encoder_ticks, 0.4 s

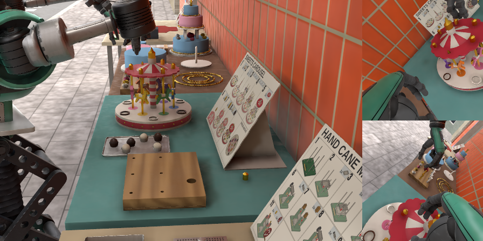R joints 112 27 -95 92 101 -54 4, 513 58 249, 3 1 -100, 48 88 2, 40, tips 15 20 124, 24 74 125, 7 74 125, -10 40 66, -21 39 60. L joints 110 63 -98 78 115 -65 -35, 579 327 225, 0 0 -100, -69 72 0, 33, tips 16 -23 124, 24 -71 126, 6 -71 125, -10 -40 65, -22 -39 59. Torso joints 264. Base. Camera -222 -1306 573, 52 77 -37, 83 -56 -1
3323,2353,966,3091,3196,1435,2088,40,15,20,124,24,74,125,7,74,125,-10,40,66,-21,39,60,3297,2761,937,2933,3360,1312,1654,33,16,-23,124,24,-71,126,6,-71,125,-10,-40,65,-22,-39,59,264,0,0,2048

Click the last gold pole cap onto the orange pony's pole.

3349,2546,925,3221,3146,1431,2163,39,15,20,124,24,75,125,7,75,125,-10,40,66,-21,39,59,3300,2763,938,2936,3359,1310,1656,33,16,-22,123,24,-71,126,6,-71,125,-10,-40,66,-21,-40,58,263,0,0,2048
